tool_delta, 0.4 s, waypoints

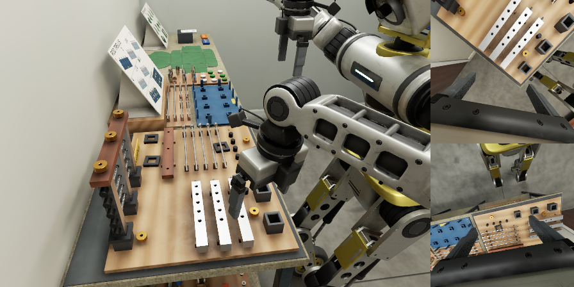R 194 247 725, 0 100 0, 12 0 -99, 110. L 81 380 369, -11 99 9, 83 5 55, 110. Base. Camera 1419, 0 57 82, 100 1 0

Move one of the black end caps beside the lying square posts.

R500500500 L524517513500500500465
